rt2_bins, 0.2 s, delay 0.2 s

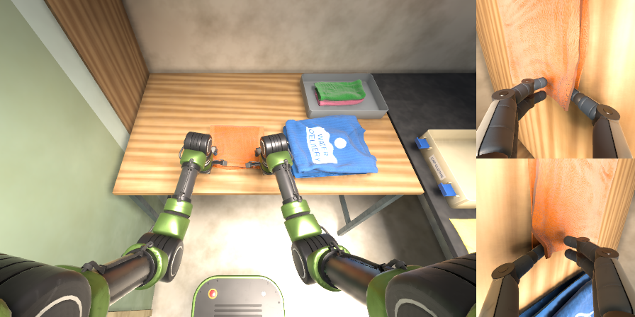R 619 -94 42, 62 14 -78, 75 18 63, 26, tips 0 -22 146, 12 21 147, -12 21 147. L 624 111 43, 62 -12 -78, -76 15 -63, 27, tips 0 23 146, 12 -21 146, -12 -21 146. Base. Head 0 57. Camera 104 0 860, 54 0 -84, 0 -100 0

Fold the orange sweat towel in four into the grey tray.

0 127 128 128 128 128 128 202 128 128 128 128 128 128 128 128 128 127 128 129 128 128 128 201 128 128 128 128 128 128 128 128 128 128 128 128 128 128
